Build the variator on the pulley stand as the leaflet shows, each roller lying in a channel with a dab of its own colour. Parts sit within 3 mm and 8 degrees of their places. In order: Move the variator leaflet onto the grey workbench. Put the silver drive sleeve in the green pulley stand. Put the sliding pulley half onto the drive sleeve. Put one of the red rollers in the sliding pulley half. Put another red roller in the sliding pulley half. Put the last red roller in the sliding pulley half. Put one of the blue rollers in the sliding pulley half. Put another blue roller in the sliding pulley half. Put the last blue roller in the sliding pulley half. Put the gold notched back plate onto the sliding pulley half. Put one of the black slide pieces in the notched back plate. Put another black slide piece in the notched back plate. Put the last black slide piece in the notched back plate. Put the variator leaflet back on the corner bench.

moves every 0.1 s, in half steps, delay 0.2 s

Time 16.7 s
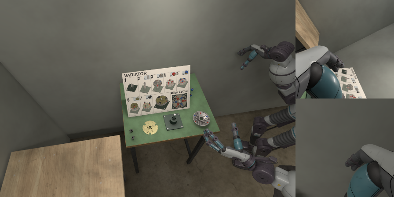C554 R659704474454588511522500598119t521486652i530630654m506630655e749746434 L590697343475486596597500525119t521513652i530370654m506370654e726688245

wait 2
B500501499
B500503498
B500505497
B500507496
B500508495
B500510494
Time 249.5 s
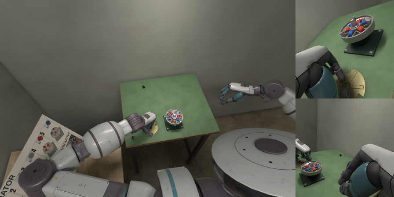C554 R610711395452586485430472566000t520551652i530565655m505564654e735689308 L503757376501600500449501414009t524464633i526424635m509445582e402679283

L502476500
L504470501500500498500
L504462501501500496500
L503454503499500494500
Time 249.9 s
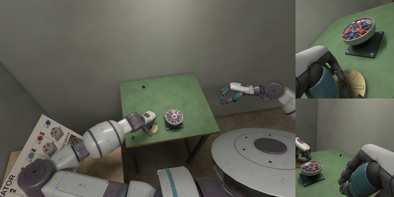C554 R610711395452586485430472566000t520551652i531565655m505564654e735689308 L504753376502600500449501414009t524464633i526424635m509444581e402678282

L505446505500500490500
L508442508501498488500
L516440512502496484500
L527436514500496484500
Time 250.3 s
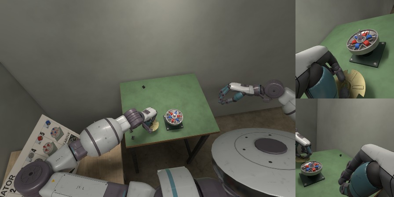C554 R610711395452586485430472566000t520551652i531565655m505564654e735689308 L505744377507600501450504414009t524464633i526424635m509444581e401676281

L541438518500494484500e506492526
Ri500498500 L557442521501492488500e510492547
L575452523500490498500
L591462523499490506500
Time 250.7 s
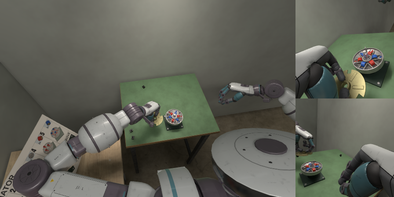C554 R610711395452586485430472566000t520551652i531565655m505564654e735689308 L512731380518598501454510412009t524464633i526424635m509444581e401674282

Ri499497499 L596474522499492514500
L592488519497492520500
L579502514497494522500e563506629
L566512509498494518500e560504606
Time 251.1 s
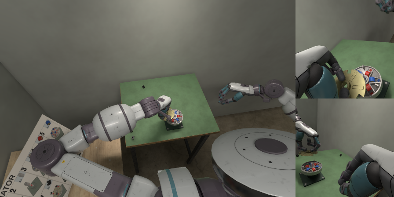C554 R610711395452586485430473566000t520551652i530565655m505564654e735689308 L529725385512599502459506409009t524464633i526424635m509444581e408675302

Ri500498499 L542520505499496512500
L526524502500498508500
L510516500
hold
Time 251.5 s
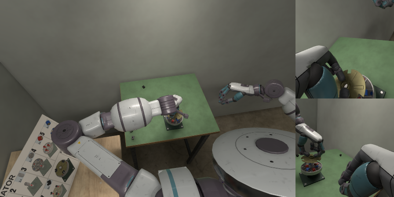C554 R610711395452586485430472566000t520551652i530565655m505564654e735689308 L540728387501600500462500407009t524464633i526424635m509444581e419677324

hold
hold
L498502500
L498508500502500500500
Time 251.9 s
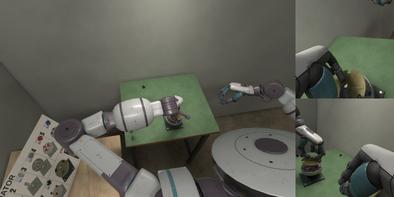C554 R610711395452586485430472566000t520551652i530565655m505564654e735689308 L541729387500600500462500408009t524464633i526424635m509444581e421678326

L498510500502498498500
L500510500504498499500
L500510502
L500512500
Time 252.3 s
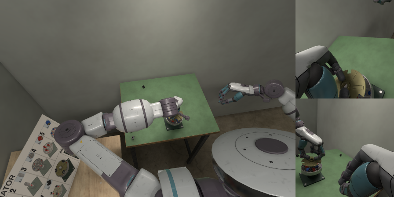C554 R610711395452586485430472566000t520551652i530565655m505564654e735689308 L541731387501600501463501407009t524464633i526424635m509444581e420679326

L500512500
L500512500
L500510500
L500510500
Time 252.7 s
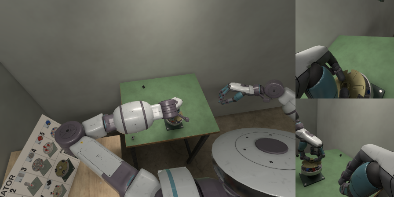C554 R610711395452586485430472566000t520551652i530565655m505564654e735689308 L541733387500600502463502407009t524464633i526424635m509444581e420681325

L500510500
L500510500
L500510500
L500510500
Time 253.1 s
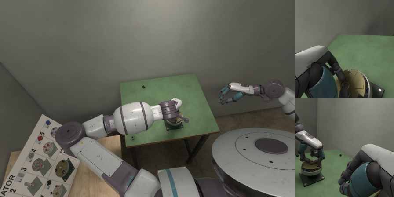C554 R610711395452586485430472566000t520551652i530565655m505564654e735689308 L541735387500600502463502407009t524464633i526424635m509444581e420682325

L500510500
L500510500
L500508500t501497499
L500500500
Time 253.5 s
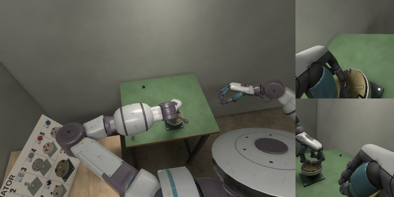C554 R610711395452586485430472566000t520551652i530565655m505564654e735689308 L541738387500600503463502407009t524464633i526424635m509444581e421683325

hold
hold
hold
hold
hold
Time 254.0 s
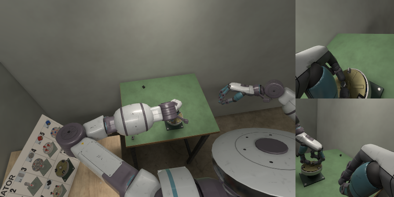C554 R610711395452586485430472566000t520551652i530565655m505564654e735689308 L541738387500600503463502407010t524464633i526424635m509444581e421684324

hold
Lt500499499i500502499
Lt500501500i500499500
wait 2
Lt500502500i499496500m500501503
Lt500505500i499492500m500501507
Li499492500m500500507
Lt500502500m500500507
Lm500500506
hold
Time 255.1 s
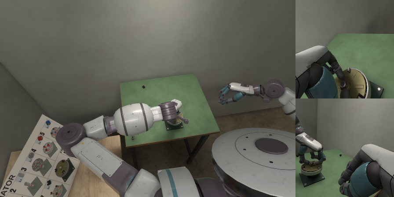C554 R610711395452586485430472566000t520551652i530565655m505564654e735689308 L541738387500600503463502407017t524469633i526417635m509445586e421684324

hold
hold
L500498500
L500496500
Ri500499500 L500490500
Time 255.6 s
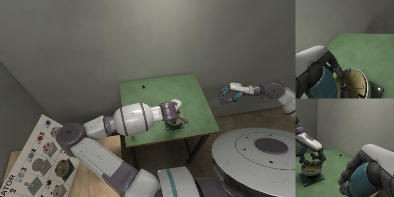C554 R610711395452586485430472566000t520551652i530565655m505564654e735689308 L541738387500600503463502407018t524469633i525415635m509445592e421684324

L500484500
Rt501502499i500498499 L500478500
L500474500
L500480500
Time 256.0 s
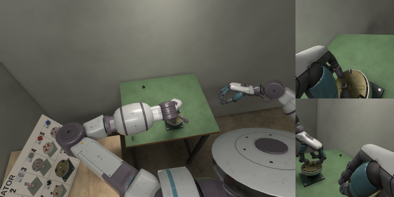C554 R610711395452586485430472566000t520551652i530565655m505564654e735689308 L541736387500600503463503407018t524469633i525415635m509445592e421683325

Rt501502500
L498498500
hold
hold
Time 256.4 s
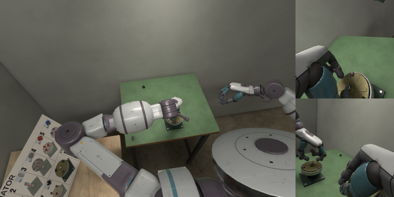C554 R610711395452586485430472566000t520551652i530565655m505564654e735689308 L541732387500600503463503407018t524469633i525415635m509445592e420681325

L494484509498494498500
L485472519497488497500t500499500i500501500
L466472539495478493500
L450486556492470490500e489488485
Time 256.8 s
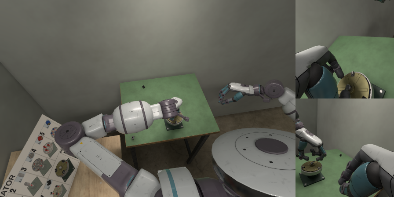C554 R610711395452586485430472566000t520551653i530565655m505564654e735689308 L540731387501600502464502407018t524469633i525415635m509445592e420681325

L436500574491462486500e486494480
L430510582491458486500e488502483
L429518586493456484500e493512486
L431520587497456485500e498514491
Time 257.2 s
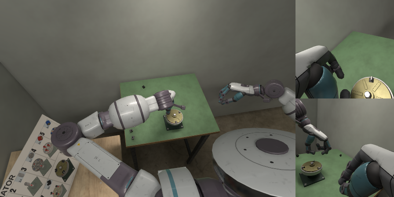C554 R610711395452586485430472566000t520551653i530565655m505564654e735689308 L532727398508600498483499401017t524468633i525416635m509445592e418678322

L433522587499456485500e501516496
L435524588501456486500e504520501
L439526589503458486500e508522508
L443528587505458487500e513524513
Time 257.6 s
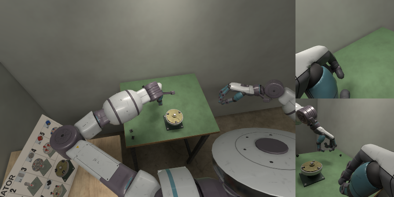C554 R610711395452586485430472566000t520551653i530565655m505564654e735689308 L518731415519598498513495401017t524468633i525416635m509445592e417681320

L445528590507456487500e516524518
L449528589509456490500e521524523
L454532584508460492500e525528526
L462532577510464494500e528528529
